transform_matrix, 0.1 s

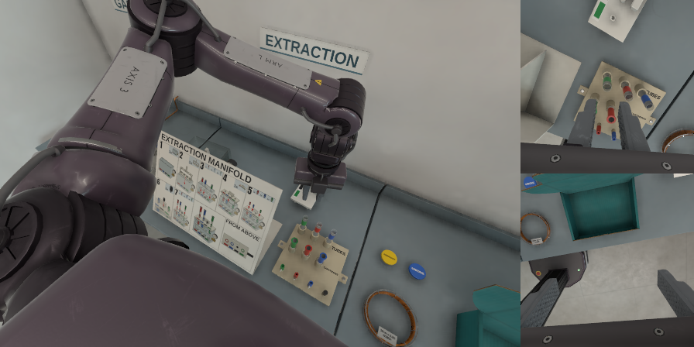R 351 -487 477, 0 0 -100, 0 -100 0, 110. L 459 125 212, -1 0 -100, 45 -89 0, 24. Base. Head 36 52. Camera 116 44 726, 50 36 -79, 59 -81 0
right matrix: 1.000 0.001 -0.002 0.351 0.001 -1.000 0.002 -0.487 -0.002 -0.002 -1.000 0.477; gripper: 0.110
left matrix: 0.895 0.446 -0.007 0.459 0.446 -0.895 -0.002 0.125 -0.007 -0.001 -1.000 0.212; gripper: 0.024
base: 0.000 0.000 0.000
head: 0.628 0.907

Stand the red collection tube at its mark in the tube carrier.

right matrix: 1.000 0.000 -0.001 0.352 0.000 -1.000 0.001 -0.488 -0.001 -0.001 -1.000 0.477
left matrix: 0.862 0.507 -0.008 0.458 0.507 -0.862 -0.001 0.117 -0.007 -0.003 -1.000 0.206; gripper: 0.030
head: 0.626 0.906
